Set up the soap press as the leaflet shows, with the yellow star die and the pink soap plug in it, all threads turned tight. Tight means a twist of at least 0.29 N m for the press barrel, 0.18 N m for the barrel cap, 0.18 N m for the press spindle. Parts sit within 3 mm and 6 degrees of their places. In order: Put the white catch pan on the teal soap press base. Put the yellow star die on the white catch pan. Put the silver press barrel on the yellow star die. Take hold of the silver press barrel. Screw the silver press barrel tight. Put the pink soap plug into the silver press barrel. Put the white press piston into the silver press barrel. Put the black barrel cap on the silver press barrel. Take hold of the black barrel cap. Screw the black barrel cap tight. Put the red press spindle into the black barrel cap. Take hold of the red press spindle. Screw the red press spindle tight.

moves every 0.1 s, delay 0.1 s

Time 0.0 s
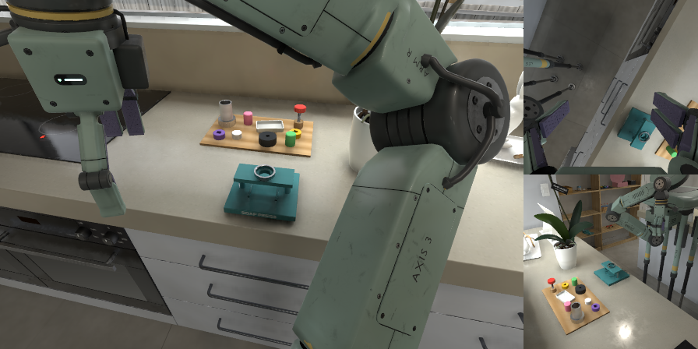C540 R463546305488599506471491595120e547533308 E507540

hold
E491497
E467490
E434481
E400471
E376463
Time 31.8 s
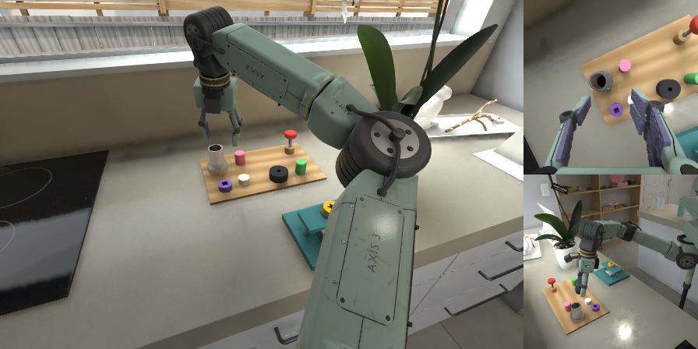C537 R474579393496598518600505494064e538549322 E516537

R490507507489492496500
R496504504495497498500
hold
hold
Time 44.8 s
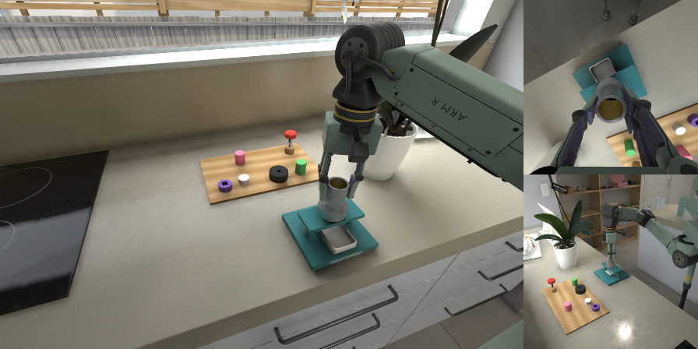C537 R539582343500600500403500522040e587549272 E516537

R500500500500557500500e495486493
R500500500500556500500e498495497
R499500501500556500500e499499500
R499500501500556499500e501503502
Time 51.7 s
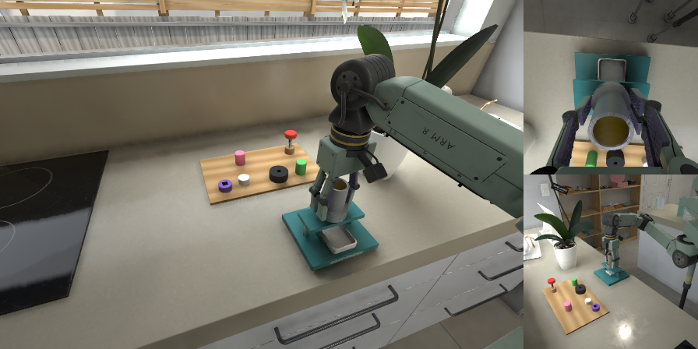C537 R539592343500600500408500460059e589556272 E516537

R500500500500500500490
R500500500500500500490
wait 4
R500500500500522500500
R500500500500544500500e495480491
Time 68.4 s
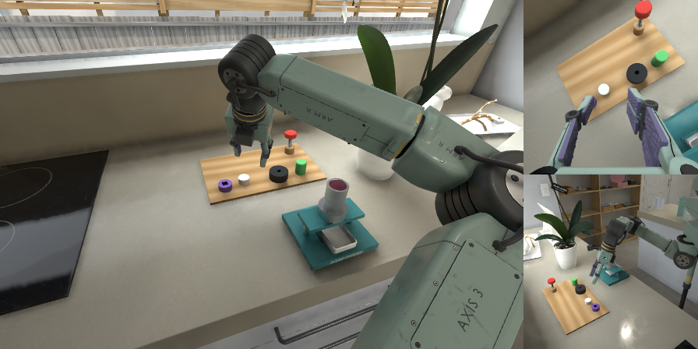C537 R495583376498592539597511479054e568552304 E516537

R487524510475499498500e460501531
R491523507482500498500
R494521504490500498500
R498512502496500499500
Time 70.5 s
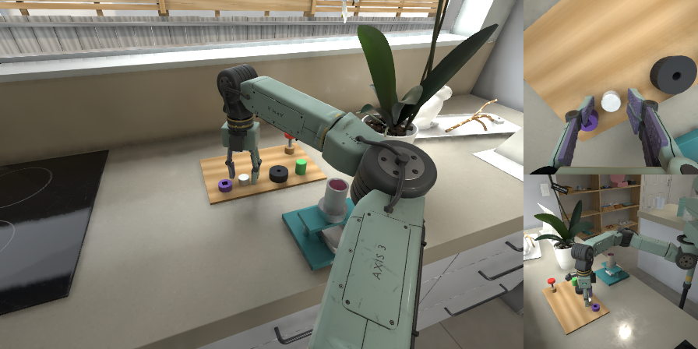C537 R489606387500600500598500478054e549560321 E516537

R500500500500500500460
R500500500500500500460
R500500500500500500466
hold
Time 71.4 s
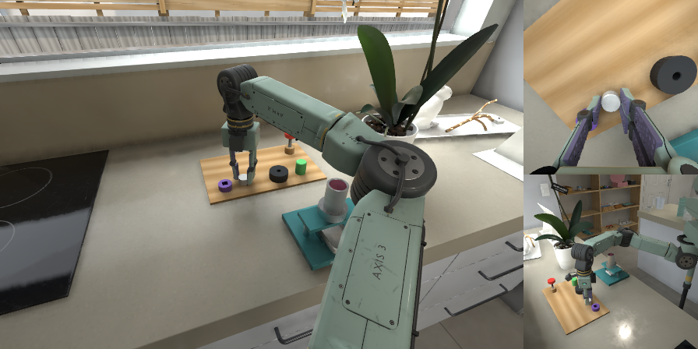C537 R489606387500600500598500478030e549560321 E516537

R513475484501502500500
R521470475500504500500
R528466466500505501500
R532465461499506500500
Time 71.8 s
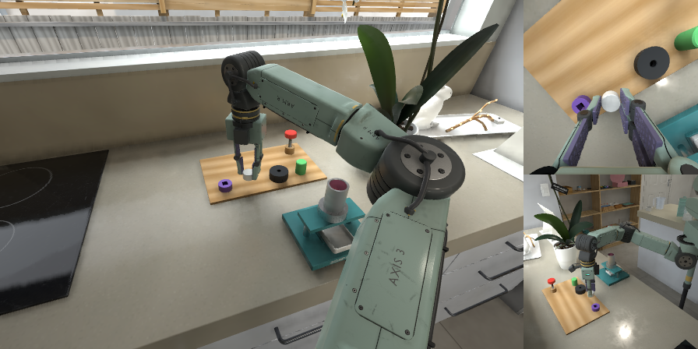C537 R495597381500600501597500475030e555555316 E516537

R534465459499506500500
R535465458498506500500
R536466457499507500500
R536468456499507500500e526490460
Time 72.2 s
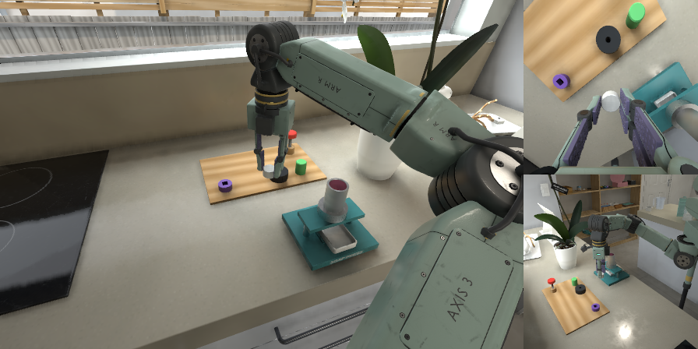C537 R509582364500600501594501466030e569548301 E516537

R536470456498507500500
R537472455498507500500
R534478459499506500500
R529486464499505500500
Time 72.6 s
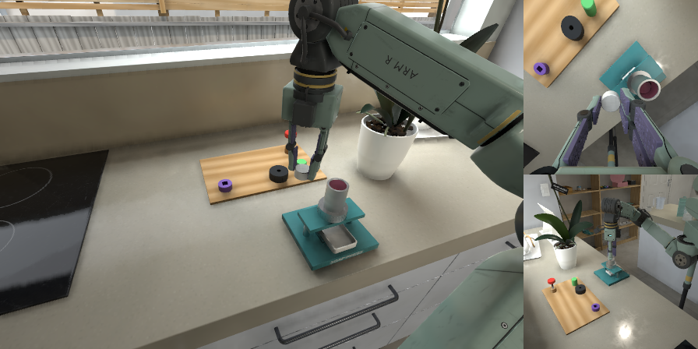C537 R524569345500600501590501457030e579544282 E516537

R521497475499504500500
R513505485
R505506494
hold
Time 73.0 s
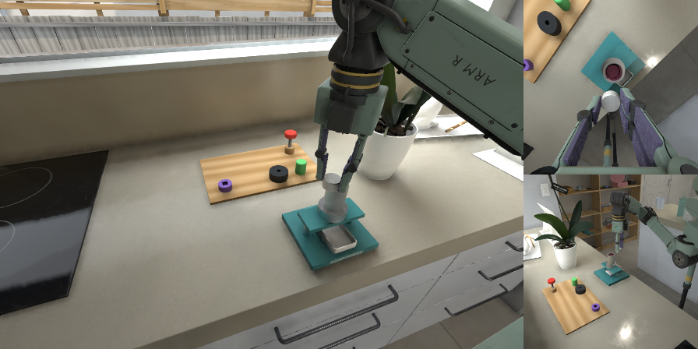C537 R533567334500600501588501452030e585545270 E516537

R500500500
hold
R502500502
R507500511
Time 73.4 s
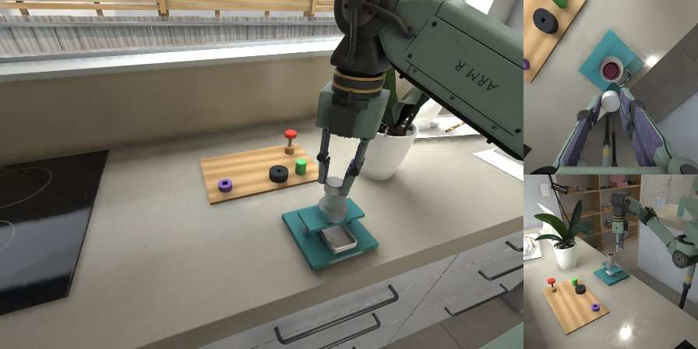C537 R534567334500600501588500452030e586545270 E516537

R512501521
R513506524e496498509
R511510520e496494502
R507511511e499496498
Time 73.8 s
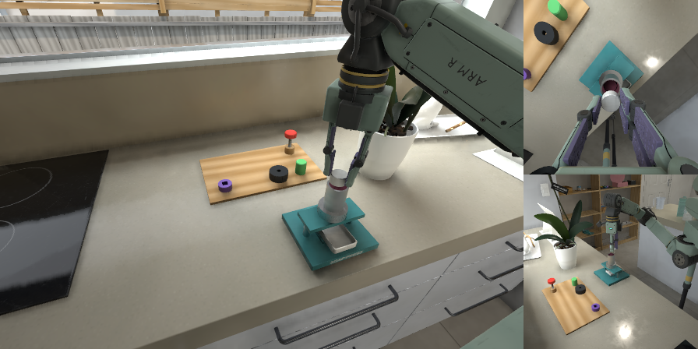C537 R538569342499600500588500452030e585545273 E516537

R503511503
R500511500500500500500
R500510500
R500506500
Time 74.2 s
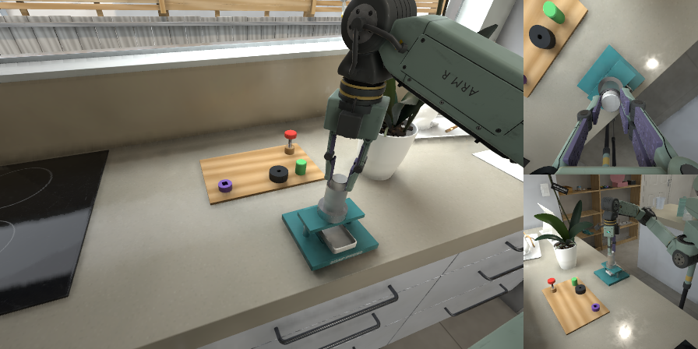C537 R539574343500600500588500452030e585545272 E516537

R500502500
hold
hold
R500500500500500500518
hold
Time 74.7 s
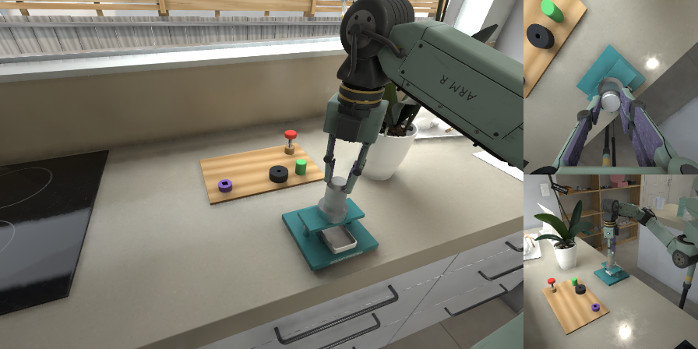C537 R540575343500600500588500452030e585546272 E516537

hold
hold
hold
hold
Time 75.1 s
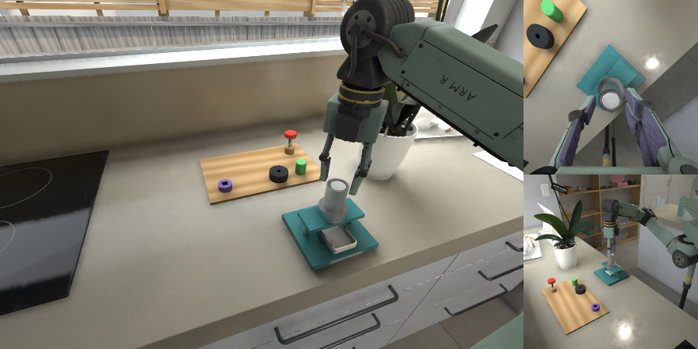C537 R540575343500600500588500452048e585546272 E516537

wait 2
R500489500500500500528
R500479501501500499500
R498477504506500498500
R495481508512500496500
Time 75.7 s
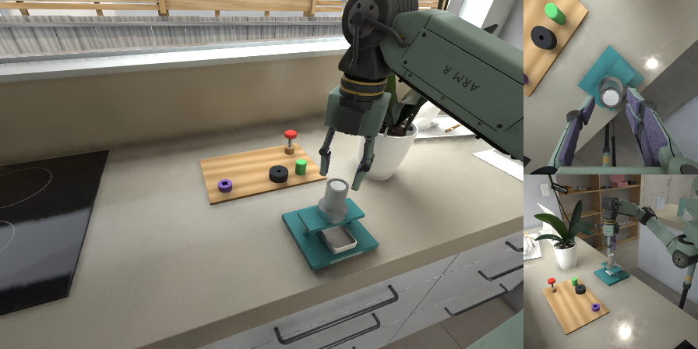C537 R540571344500600501588500452054e584544272 E516537

R493488513520500494500
R491493518526499493500
R490499521529498492500
R489504523530498492500e511514487
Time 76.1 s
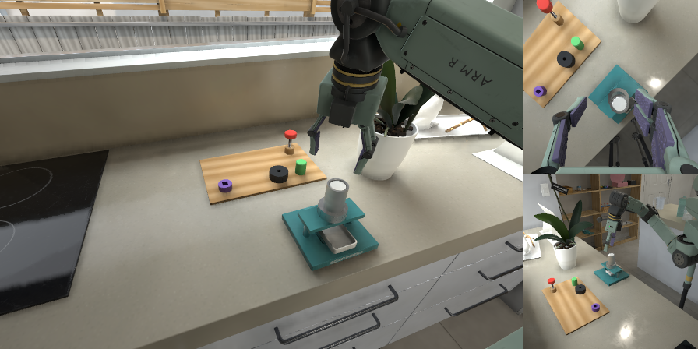C537 R537565349508596527588506453076e584541268 E516537

R486508526530498494500e514529500
R484511529530497495500e513533506
R481515531524497497500e507525512
R479519532515496499500
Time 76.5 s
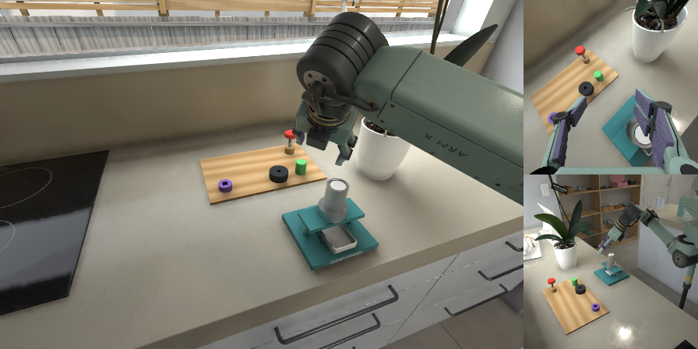C537 R531567360515575564590516461076e589550266 E516537

R478523532501496503500
R479527532489497505500
R482527529479497505500
R483526526473497505500
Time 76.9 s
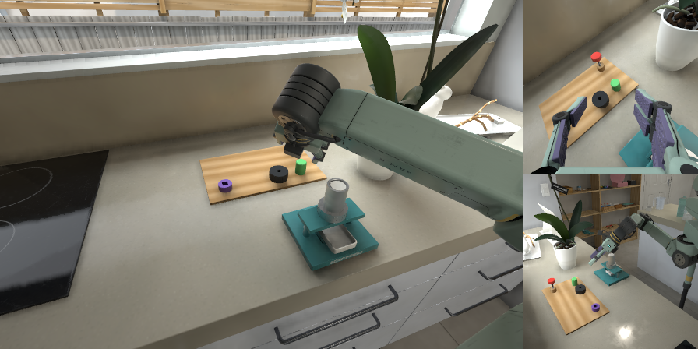C537 R522577373510572569592520466076e586554278 E516537

R485523521470498505500
R487521518470499504500
R488520515471499503500
R489520513473498502500
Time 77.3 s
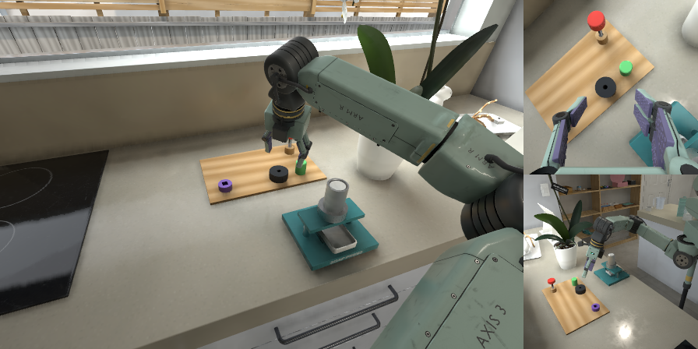C537 R516587383503594533592511462076e573553298 E516537

R492518510479499501500e468503530
R495515507486499501500
R498507503494500500500
hold
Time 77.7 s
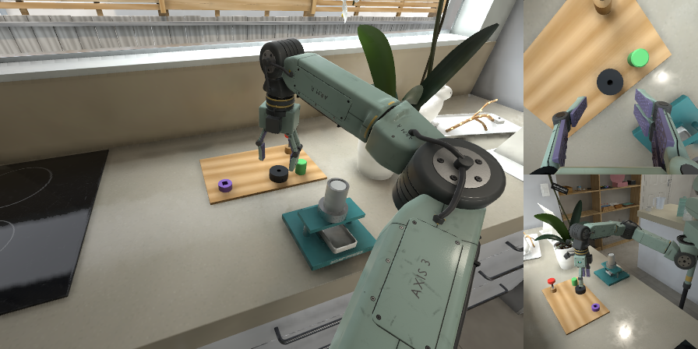C537 R512594387500600501593501462076e560554312 E516537

R500500500
hold
R500500500500500500500
R500500500
R502505504
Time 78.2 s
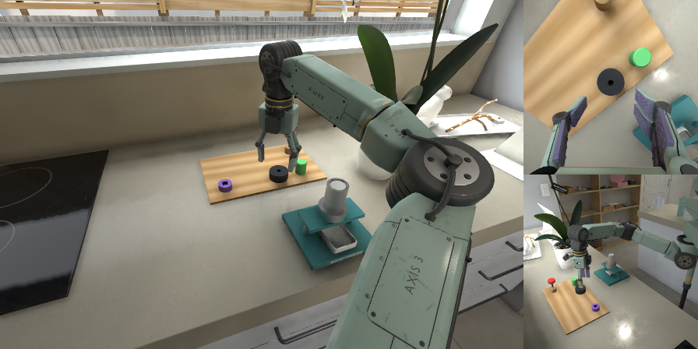C537 R512595387500600500592500462076e559555313 E516537

R505513512
R506521515
R505524511
R502522505
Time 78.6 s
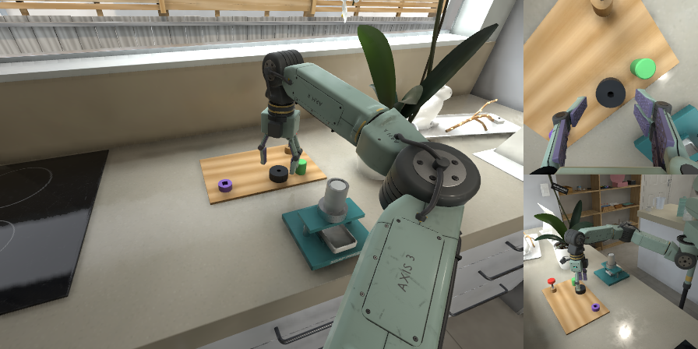C537 R514601392500600500592500462076e558557315 E516537

R501517502
R500510501
hold
hold
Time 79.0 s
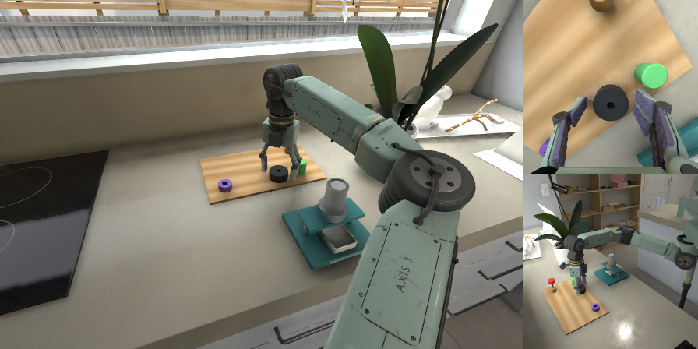C537 R514607393500600500592500462076e559561315 E516537

R500500500
hold
R500500500500500500460
R500500500500500500460
R500500500500500500460
R500500500500500500460
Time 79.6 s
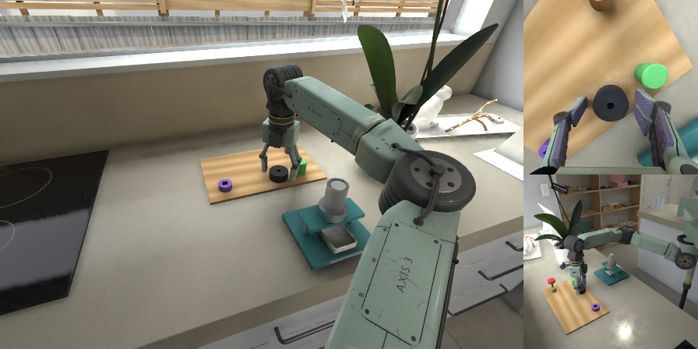C537 R514607393500600500592500462072e559561315 E516537

R500500500500500500460
R500500500500500500460
R500500500500500500490
R500500500500500500490
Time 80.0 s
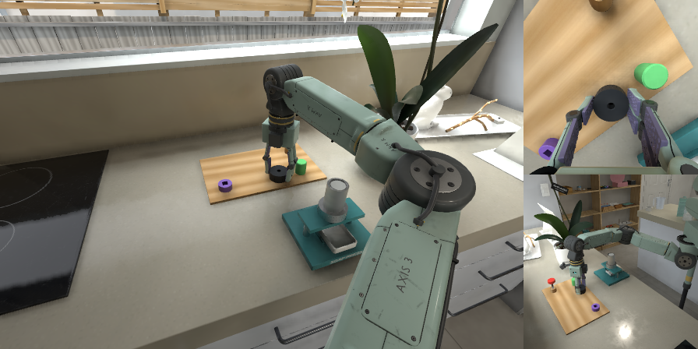C537 R514607393500600500592500462052e559561315 E516537

R500500500500500500490
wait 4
R500487499
R501473496500501500500
R503458487500503500500
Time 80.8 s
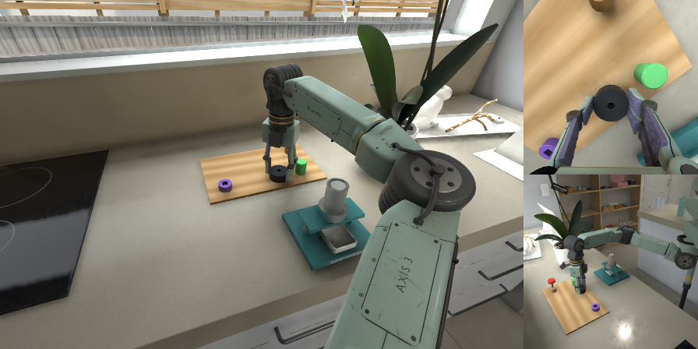C537 R514606392500600500592500462052e558560315 E516537

R506451477500506500500
R509451465500509500500
R511457456499511500500
R513462448499513500500
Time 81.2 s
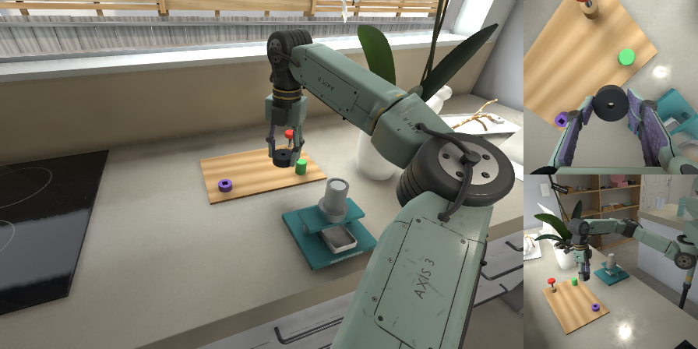C537 R516587384500600501589500454052e562550309 E516537

R513469445499514501500
R514474442499515501500e526486457
R515478440498515500500e525489455
R515484441498515500500
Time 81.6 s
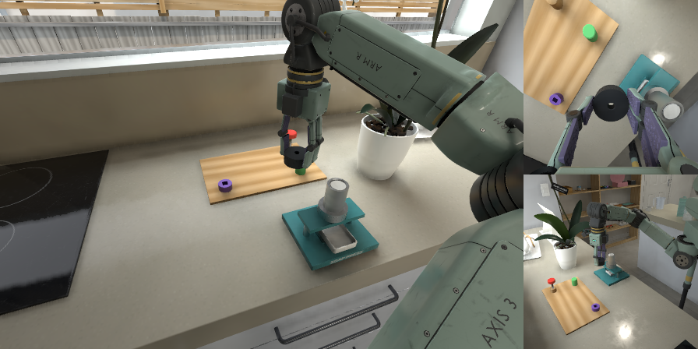C537 R522573361500600502578501438052e573542291 E516537

R513489446498514500500
R510496457499512500500
R507502471499508501500
R504504485
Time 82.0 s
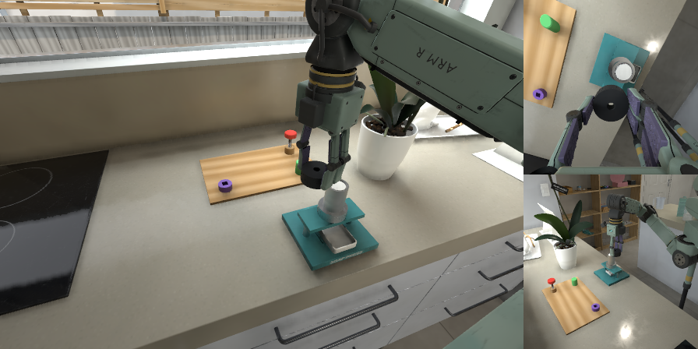C537 R528568339501600501564501423052e581539273 E516537

hold
hold
hold
R508500506
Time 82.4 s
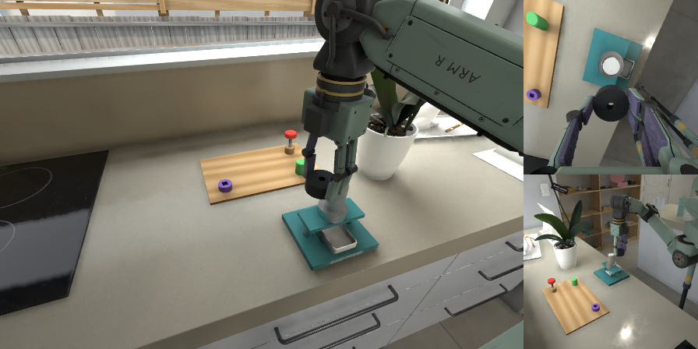C537 R529569335500600500562500421052e583539269 E516537

R516500513
R521500517
R522501517500500499500
R517506514
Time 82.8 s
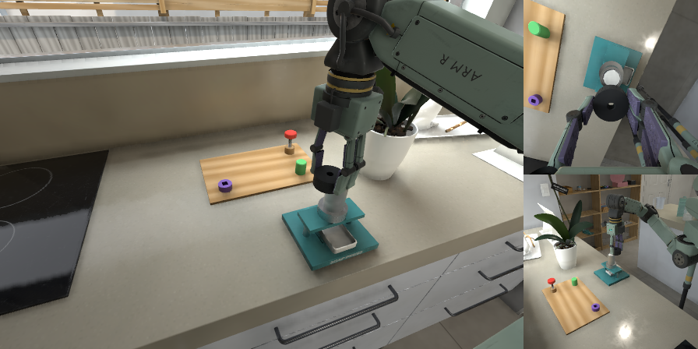C537 R534569339499600500562500421052e583540270 E516537

R511510509
R505510504
R502509501
R500508500
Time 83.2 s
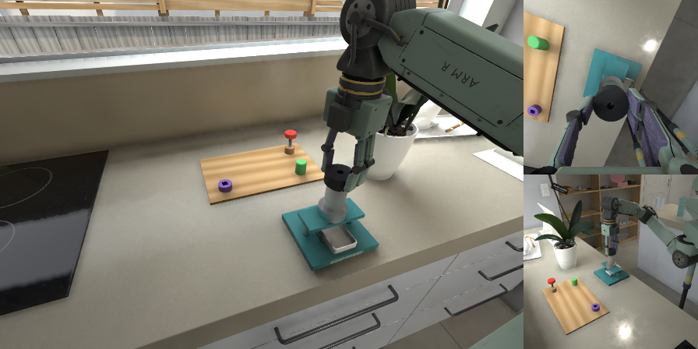C537 R539572344500600500562500421052e584543272 E516537

R500508500
hold
hold
R499502500500520500500
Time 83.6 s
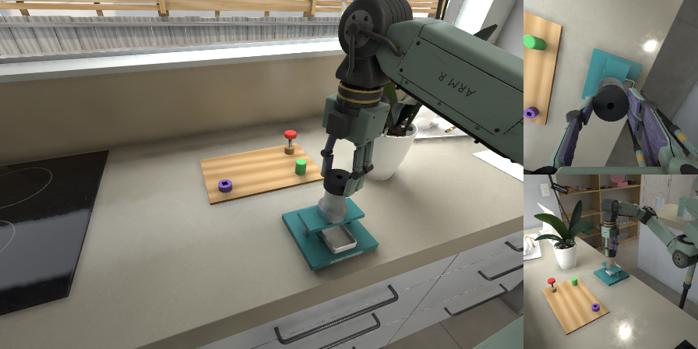C537 R539575344500600500562500421052e584544272 E516537

R499502500500540500500e495486490
R499502500500548500500e497491493
R499501500500549500500e498495496
R499501500501550500500e500498497
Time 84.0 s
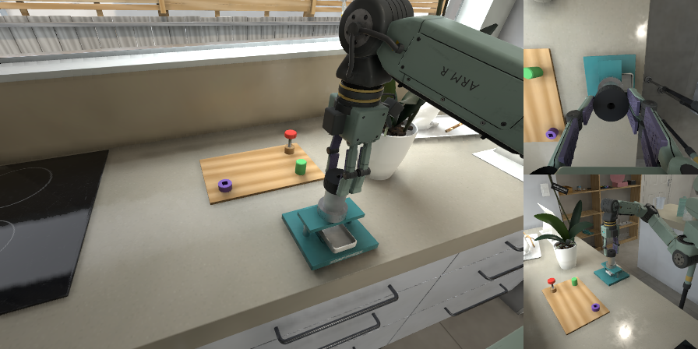C537 R540575344500600499522499402052e583540269 E516537

R499501500501549500500e499496497
R499500500501549500500
R499500501501546500500
R499500501501530500500
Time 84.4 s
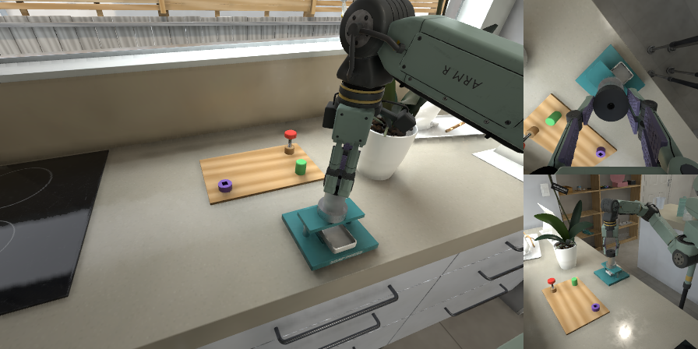C537 R540575343500600499453499412052e582537267 E516537

hold
hold
hold
R499500501500500500513
hold
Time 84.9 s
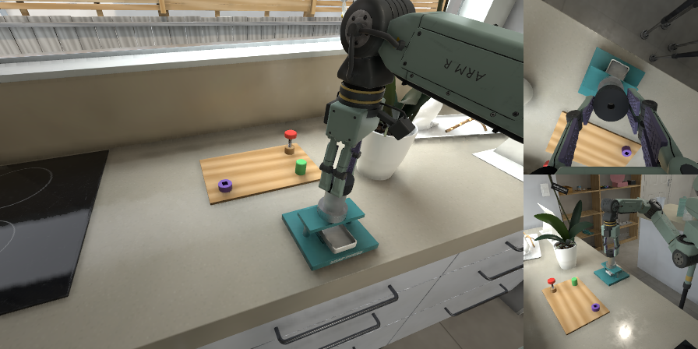C537 R540575343500600499431499427052e580533265 E516537

hold
hold
hold
hold
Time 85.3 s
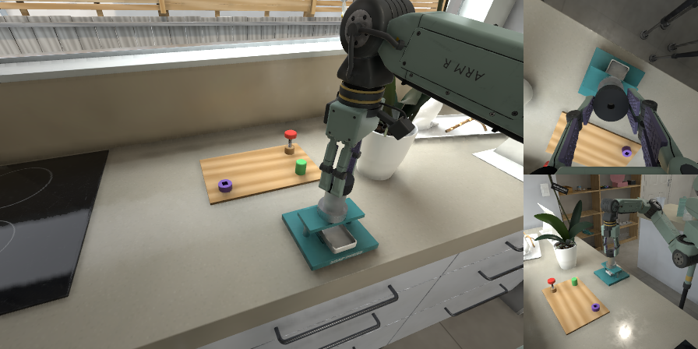C537 R540575343500600499431499428052e580533265 E516537

hold
hold
R500500500501487500500e505509504
R500500500501465500500
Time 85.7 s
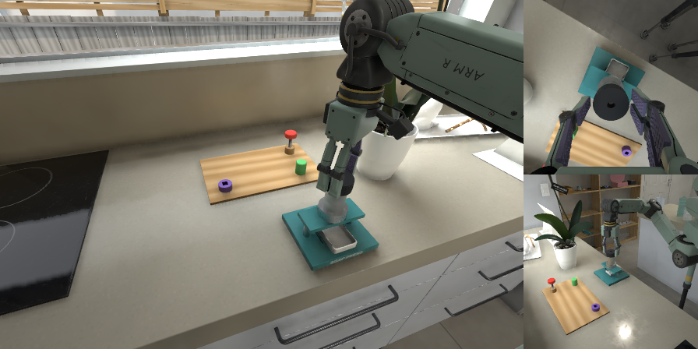C537 R539575343500600499431499427065e580533265 E516537

R500500500500450500500
R500500500499444500500
R500500501500443500500e508527518
R500501501500443500500e506521513
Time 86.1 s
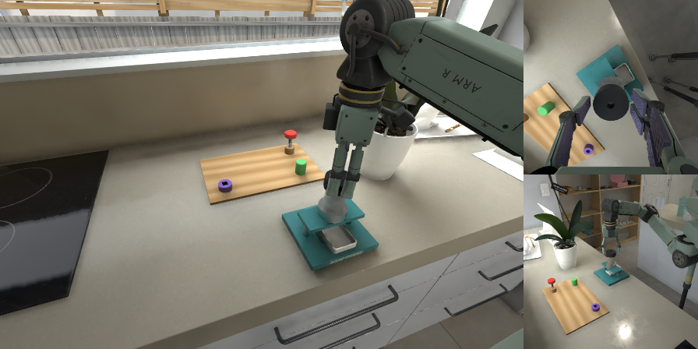C537 R539575343500600500488500401065e584542270 E516537

R500501500500444499500e502510508
R499500499500443499500e500501501
R500500499500443500500e500501501
R500500500500443500500e500500500
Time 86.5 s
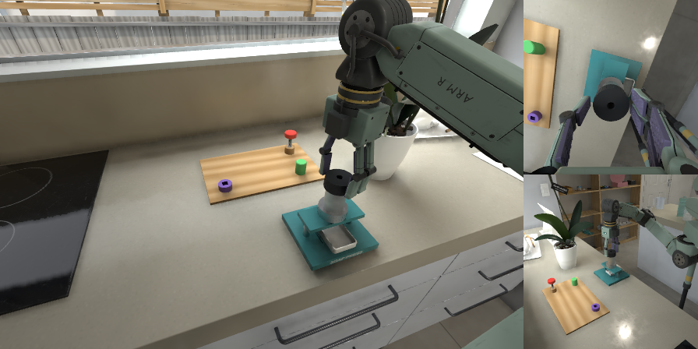C537 R539575343500600500565500424065e585547273 E516537

R500500501500444500500e500500501
R500500500500444500500e500500500
R500500500500443500500e499497498
R500500500500443500500e499498499
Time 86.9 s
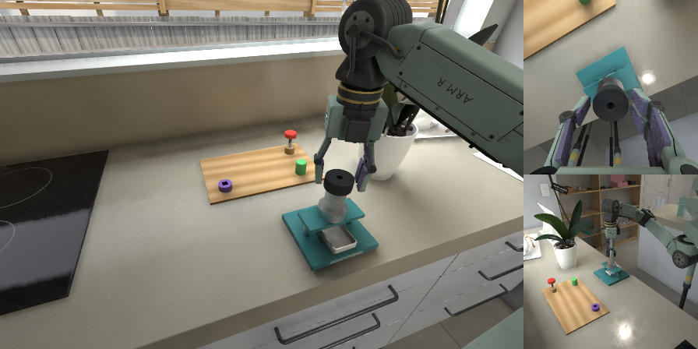C537 R539575343500600500600500497065e586548273 E516537

R500499500500443500500e500501501
R500500500500444500500e500500500
R500500500500444500500e501502501
R500500499499442500500e500500501
